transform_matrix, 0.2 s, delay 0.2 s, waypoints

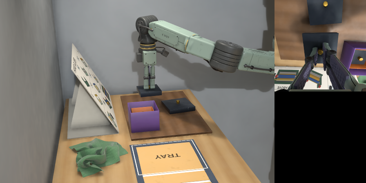R 773 -67 123, 0 0 -100, -16 99 0, 12. Base. Camera 835 1383 620, -1 -94 -34, -100 2 -4
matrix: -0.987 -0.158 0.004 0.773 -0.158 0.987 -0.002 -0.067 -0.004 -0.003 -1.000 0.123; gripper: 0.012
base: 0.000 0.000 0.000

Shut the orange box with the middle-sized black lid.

matrix: -0.980 -0.201 -0.004 0.787 -0.201 0.980 0.000 -0.014 0.004 0.001 -1.000 0.140; gripper: 0.007
